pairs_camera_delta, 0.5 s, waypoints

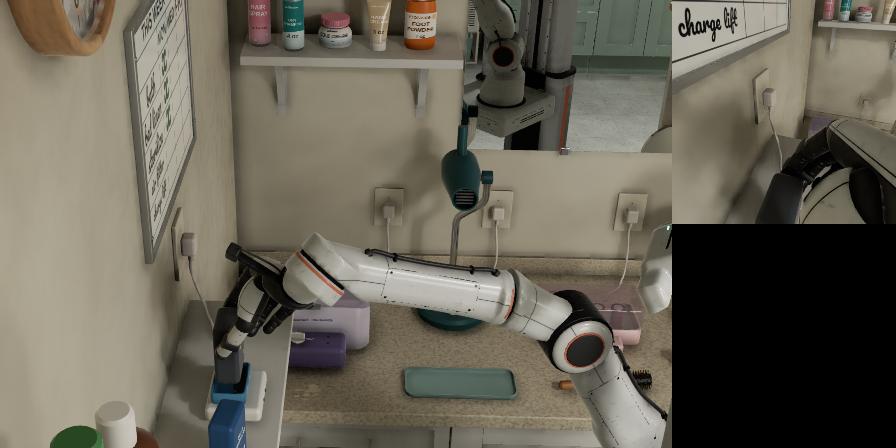R -169 170 1633, -54 72 43, 4 -49 87, 64, tips 21 25 176, 29 110 178, 5 111 178, -17 104 173, -39 107 155. Camera 1099, 1 -87 -49

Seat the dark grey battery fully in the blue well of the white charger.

position x=+0 y=+16 z=+9 grip=-14 thumb thumb_x=+2 thumb_y=+24 thumb_z=-4 index index_x=+1 index_y=-15 index_z=-2 middle middle_x=+0 middle_y=-9 middle_z=-2 ring ring_x=+0 ring_y=+0 ring_z=+0 little little_x=+0 little_y=+0 little_z=+0
